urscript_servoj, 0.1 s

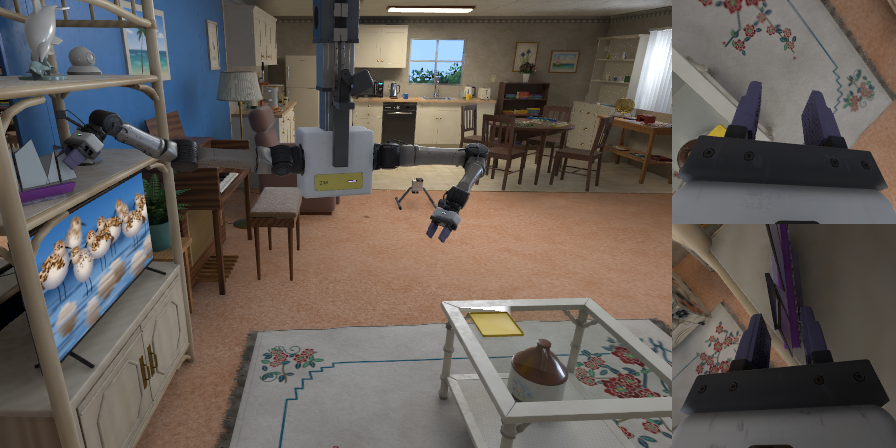R joints 139 85 -102 51 -118 66 6, 384 -916 1247, 56 -60 -58, -73 -68 0, 34. L joints 97 80 -116 125 -80 34 -29, 423 294 920, 31 -60 -74, -89 -46 0, 45. Torso joints 451. Base. Camera 1846 -465 1539, -91 24 -35, 25 97 1
servoj([2.4223, 1.4799, -1.7859, 0.8889, -2.0546, 1.1466, 0.1107]) # right
rq_move(162) # right
servoj([1.6959, 1.3987, -2.0327, 2.1802, -1.4016, 0.6000, -0.5141]) # left
rq_move(132) # left
set_torso([0.451])
set_base([0.000, 0.000, 0.0000])

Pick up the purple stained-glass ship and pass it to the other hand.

servoj([2.4045, 1.4654, -1.7912, 0.8550, -2.0359, 1.1214, 0.1010]) # right
set_base([0.000, 0.000, 0.0003])
